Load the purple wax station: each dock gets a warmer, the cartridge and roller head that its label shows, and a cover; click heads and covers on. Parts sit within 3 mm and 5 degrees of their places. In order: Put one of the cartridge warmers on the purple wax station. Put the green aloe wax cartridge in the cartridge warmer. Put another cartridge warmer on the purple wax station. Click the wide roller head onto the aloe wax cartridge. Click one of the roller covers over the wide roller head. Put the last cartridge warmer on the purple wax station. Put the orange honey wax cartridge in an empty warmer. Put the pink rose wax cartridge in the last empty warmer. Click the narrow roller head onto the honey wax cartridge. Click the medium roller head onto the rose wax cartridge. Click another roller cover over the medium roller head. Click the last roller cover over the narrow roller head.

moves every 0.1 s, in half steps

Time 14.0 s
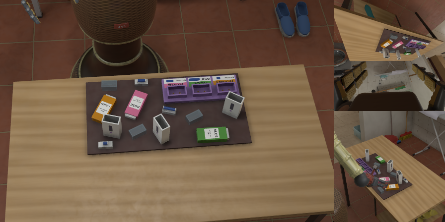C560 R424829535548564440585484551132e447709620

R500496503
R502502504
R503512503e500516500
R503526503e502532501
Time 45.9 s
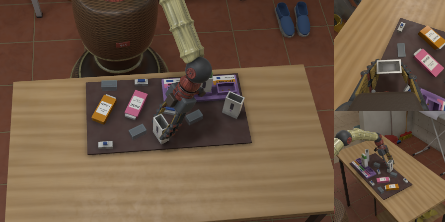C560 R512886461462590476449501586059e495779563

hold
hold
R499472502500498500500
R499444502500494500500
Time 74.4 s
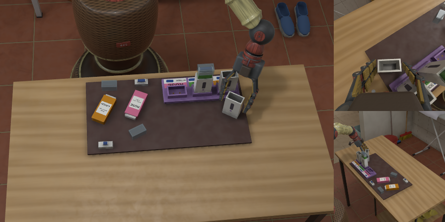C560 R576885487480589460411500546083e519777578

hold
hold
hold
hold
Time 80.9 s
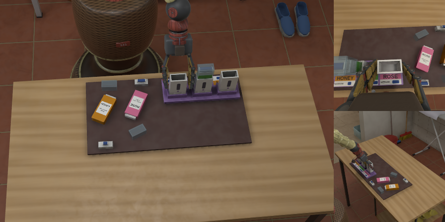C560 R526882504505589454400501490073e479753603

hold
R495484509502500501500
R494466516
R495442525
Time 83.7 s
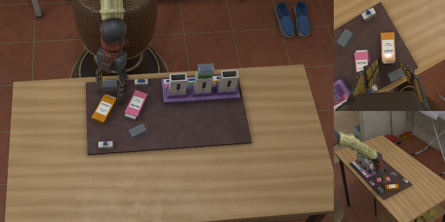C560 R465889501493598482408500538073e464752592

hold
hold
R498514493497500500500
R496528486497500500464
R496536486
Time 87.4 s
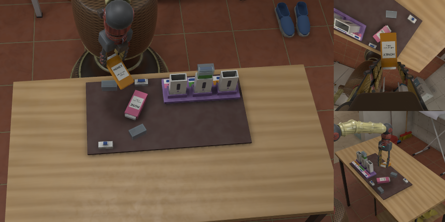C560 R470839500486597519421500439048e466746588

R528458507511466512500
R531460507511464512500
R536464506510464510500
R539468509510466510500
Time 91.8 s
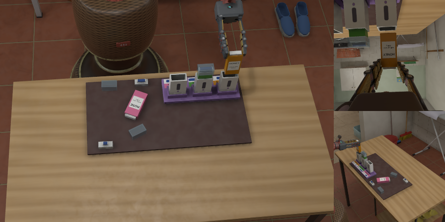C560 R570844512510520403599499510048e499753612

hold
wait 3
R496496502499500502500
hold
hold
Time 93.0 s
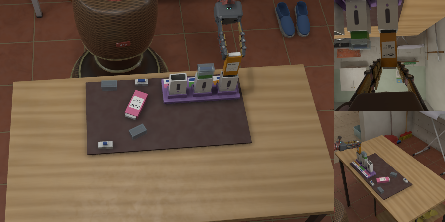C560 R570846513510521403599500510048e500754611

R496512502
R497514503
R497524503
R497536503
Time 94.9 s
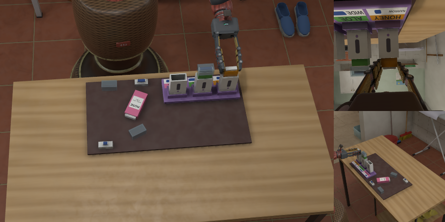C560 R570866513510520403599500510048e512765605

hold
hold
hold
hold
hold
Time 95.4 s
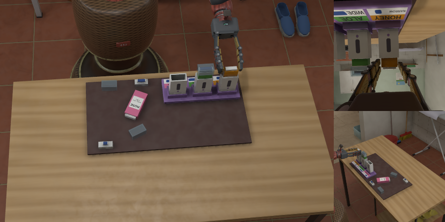C560 R570866513510520403599500510061e512764605

hold
hold
R499496502498500499510
R497484513501500498500
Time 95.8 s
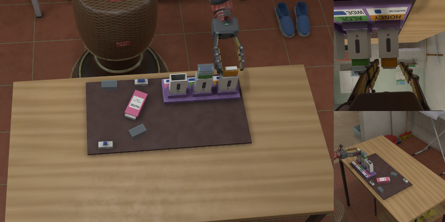C560 R570866513510520403599500510069e512765605

R493466528503502500500
R493436528513504500500
R493418518527508502500
R484410500536510504500
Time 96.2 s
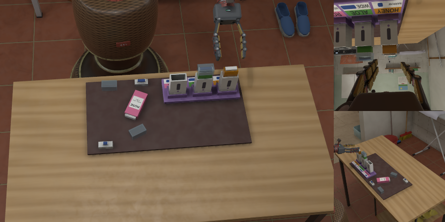C560 R569853518506533406600500506073e502755612

R470422489539510503500
R454446480540510502500
R439470473538512501500
R429490470538512501500
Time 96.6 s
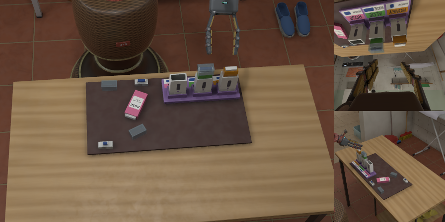C560 R558843513499559419600500499073e488744615

R427496469538510498500
R429498470538510498500
R428498471537510499500
R428500471538512498500
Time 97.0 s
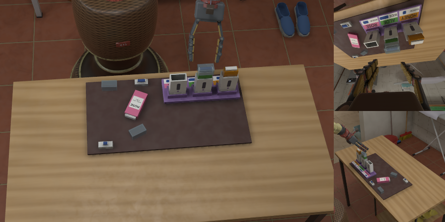C560 R543844505495579439600500492073e481740612

R428500471538512498500
R428500471537510496500
R428500471538510495500
R425498469538510495500
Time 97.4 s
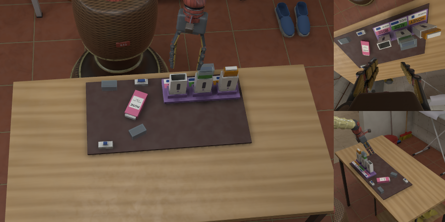C560 R528844498494593464599500483073e479739605

R423498468536510494500
R419498467536510494500
R413498464538510492500
R408498461536510491500
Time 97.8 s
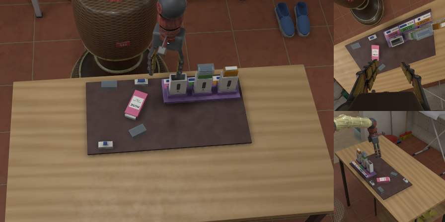C560 R513844491497599488597500477073e477742592

R402500458535510492500
R401506457532510493500
R401518457529508493500
R416536464524506493500
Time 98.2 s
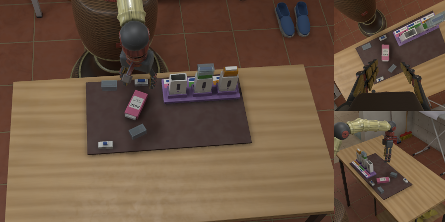C560 R490847480505599515595500470073e471751572

R436552473519506495500
R457562486515506497500
R475568492511504496500
R487572500510502498500
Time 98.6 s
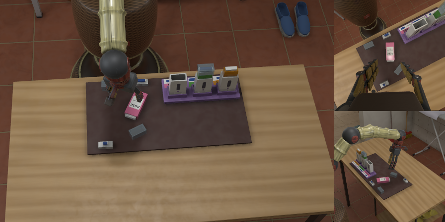C560 R482859477509596525594500467073e467760559

R494574501510502498500
R499576502507502498500
R500576503505502497500
R499570504504502498500
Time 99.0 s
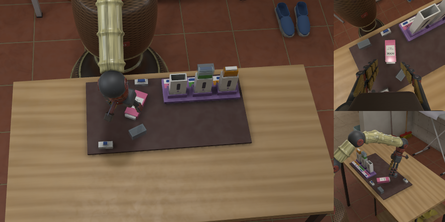C560 R481878476512594532594500465073e466768551

R499566504503502500500
R500548503501502498500
R499524502
R499508502
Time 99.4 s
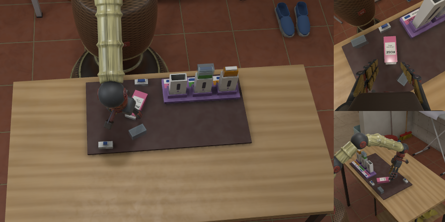C560 R481888476513594533593500464073e466773547

hold
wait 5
R500496503
hold
hold
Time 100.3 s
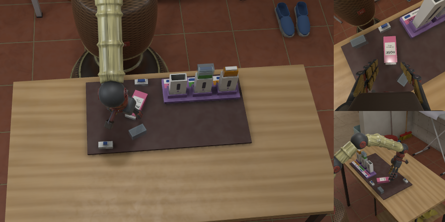C560 R482888477513594533593500464073e466773547

R505508504499500502500
R511520506
R511526509
R505526509497498500464
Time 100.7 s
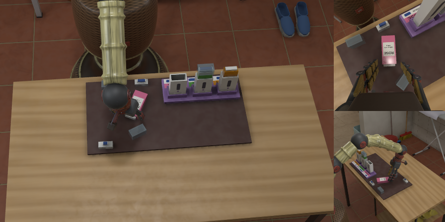C560 R483893478512594532593501464073e467774546

R502522510
R502516510500500500500
R502508507
R500502503
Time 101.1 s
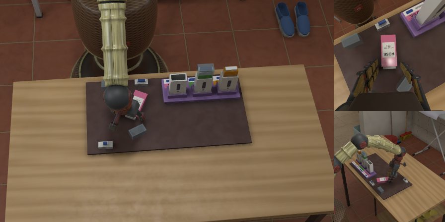C560 R484896479511594532594501465070e468775546

hold
hold
hold
hold
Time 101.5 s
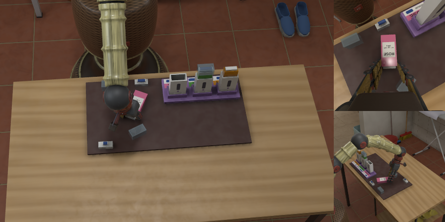C560 R484896479511594532594501465049e468775546

hold
hold
R499474502497500500500
R499446502
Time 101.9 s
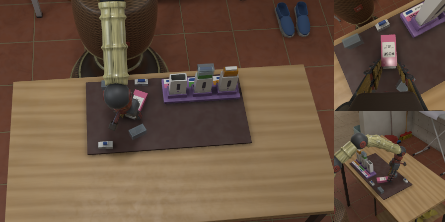C560 R484893479511594531594500465048e468774547

R499414502492498504500
R499398502488496505500
R499388502481494508500
R500390503475492508500
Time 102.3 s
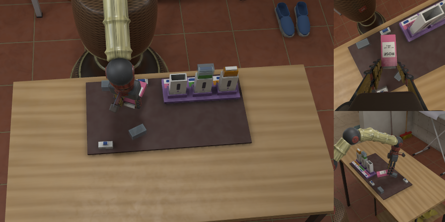C560 R484875479507597522594500467048e468762558

R503396503472490508500
R508404506470490509500
R515416510467490509500
R520426517465490510500
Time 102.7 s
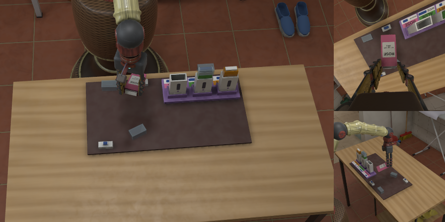C560 R486853480499600495597500475048e469748578

R528440523467490509500
R534450525466490506500
R535460526466490506500
R536468529466490506500
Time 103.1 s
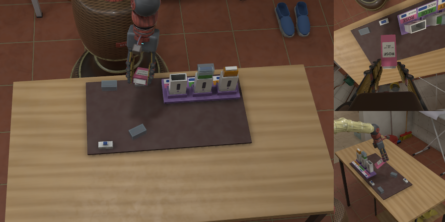C560 R494844486494595469598500483048e470740598

R537476531466490506500
R537482531465490505500
R538486529465490505500
R537488531466490503500
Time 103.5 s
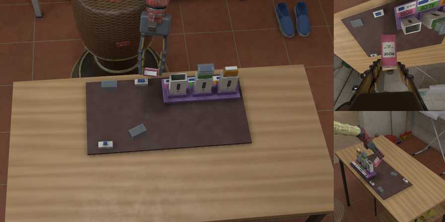C560 R503841492494583445600501490048e468737614

R537492531465490502500
R537494531465490502500
R540492530465490502500
R540492530464490499500
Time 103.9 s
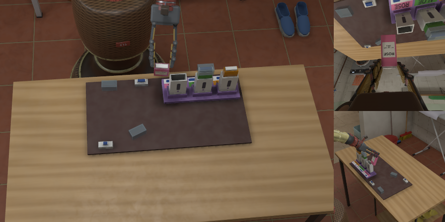C560 R511840499497566425600501497048e465740625

R541492532464488499500
R541492532464488499500
R545492534464490496500
R546494535466490498500e495534506
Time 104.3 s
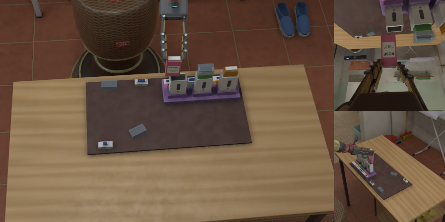C560 R521840506504543410600500505048e461749631

R537504528474490497500
R523516516484494497500
R506516508
R497510503
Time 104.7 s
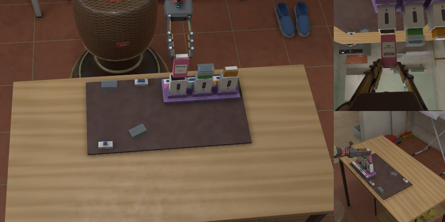C560 R526843509508534406600500508048e462754630

R496504502500498500500
hold
hold
hold
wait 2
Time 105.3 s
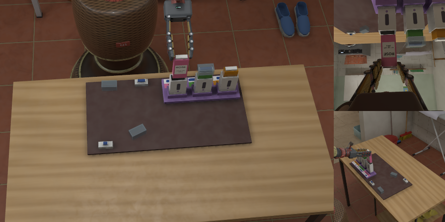C560 R526844509508534406600500509048e462754630

R496496502
hold
hold
R497496500
hold
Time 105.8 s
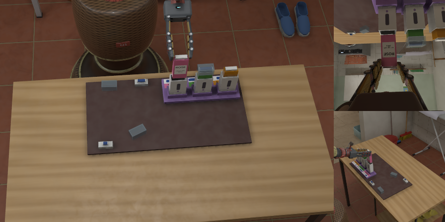C560 R525844509508534406600500509048e462754630

hold
R496502502
R493508502501500498500
R493512502
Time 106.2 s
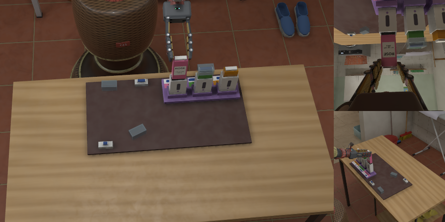C560 R525845509509535407600500509048e462754630

R496512502
R499514502
R499518502
R497528503
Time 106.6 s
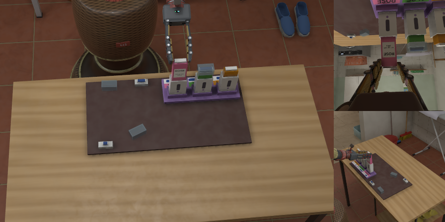C560 R525849509508535407600500509048e464756628

R497540503
R499546502
R499548502
R497546503
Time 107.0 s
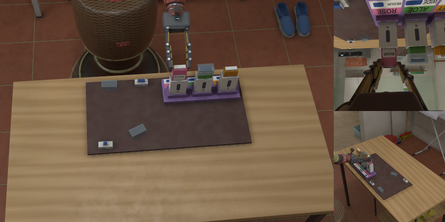C560 R525859509508534406600500509048e468759624

R497542503
R496532502
R497522500
hold
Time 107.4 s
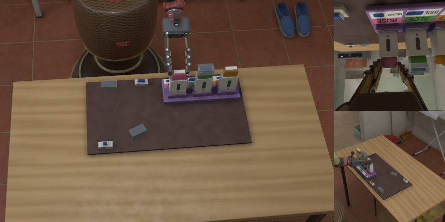C560 R525866509508535407600500509048e471762621

hold
hold
R497498503500500500515
hold
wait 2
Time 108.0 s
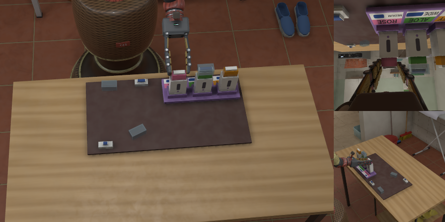C560 R525866509508535407600500509050e471762621

R497496500
hold
hold
hold
R498486509
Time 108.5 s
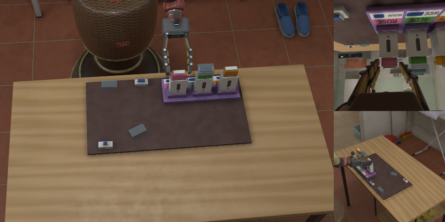C560 R525866509508535407600500509063e471762621

R497468523
R494448526503508500510
R492438519510522500500
R486444501516530500500
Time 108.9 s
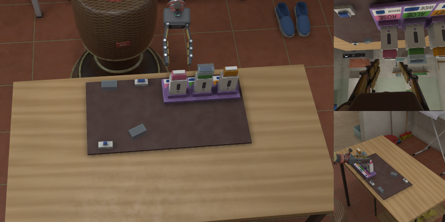C560 R524857513502537407600500502063e468757625

R477460484518534500500
R466476472517536498500
R459490468515536497500
R457498470517536496500
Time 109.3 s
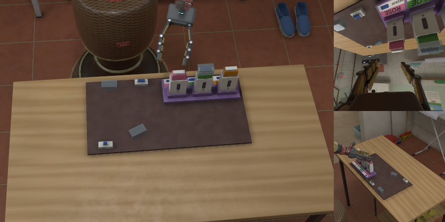C560 R518852508480549415597500477073e472751621

R460496470517536496500
R462496471515534494500
R463498472514534493500
R463498475514534493500
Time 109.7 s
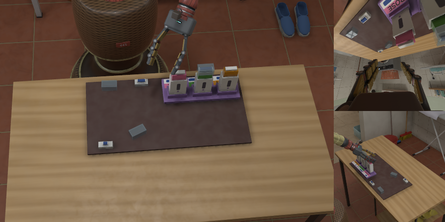C560 R511852502464559428589500455073e478750612

R465498476513534490500
R466498475513536490500
R468498476512534489500
R468498476512534489500
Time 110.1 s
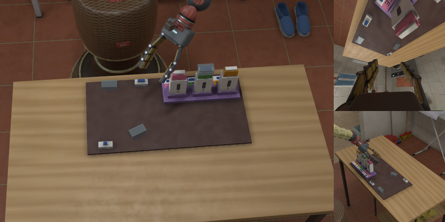C560 R503852495451570448573500431073e483751603

R467496478509534489500
R469496477509534489500
R468498479509534486500
R469498477509534486500
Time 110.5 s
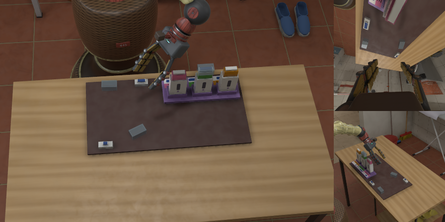C560 R497852490446578467553500415073e484753593

R469498477507534485500
R471498479506534487500
R471498479504534485500
R471498479503534484500
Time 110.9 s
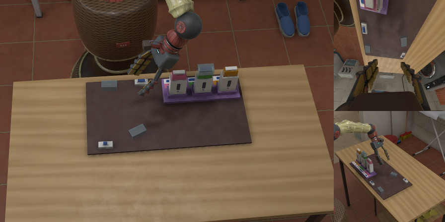C560 R491852485449585485529501404073e484756583

R471496479503534484500
R471498479503532484500
R471498479501532483500
R471498479500534484500
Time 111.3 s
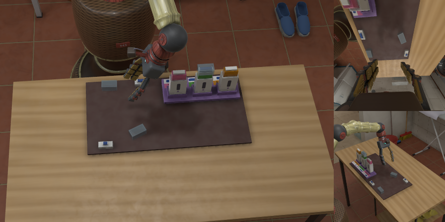C560 R486852479458591499504501400073e481758575

R471498479497534485500
R472498477497534485500
R472498477497534485500
R472498477496534483500
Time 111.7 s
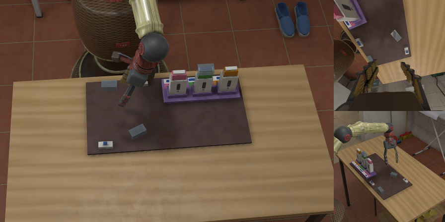C560 R481853475468595507481501402073e476761568

R472498477494534485500
R469496477493534484500
R471496476491532485500
R471498476491532485500
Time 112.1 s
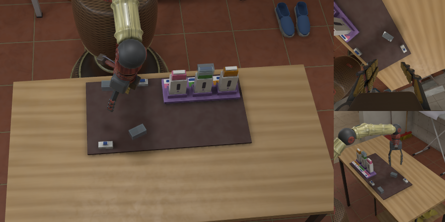C560 R474853468483598509454500411073e470763564

R473502476490534487500
R471506476490534487500
R471508476489534488500
R474512478489532488500
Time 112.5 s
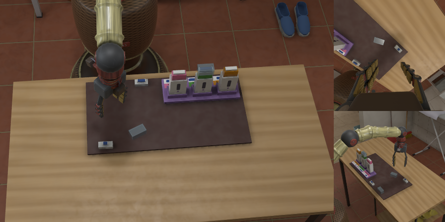C560 R468854462495600505432501426073e465764562

R478516479488530490500
R481518485488528493500
R486520489488526493500
R489524491489524494500
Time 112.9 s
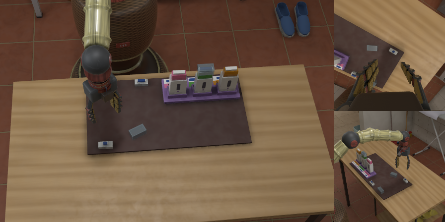C560 R464859458502600497418500443073e461764563

R489526494489524494500
R494528495489522494500
R497528497488522495500
R498528499488524495500
